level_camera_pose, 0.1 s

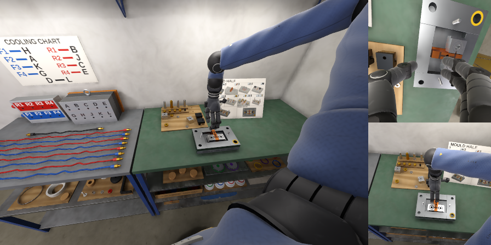R 164 501 582, 3 99 -10, 23 -11 -97, 53, tips 0 -39 176, 15 37 178, -15 37 178. Base. Head -27 40. Camera 610, 0 65 76, 100 0 0
R541625396503599490523489403053t500500500i500500500m500500500 B500500500 E500500

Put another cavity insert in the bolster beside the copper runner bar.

R532625406503600491529490405054
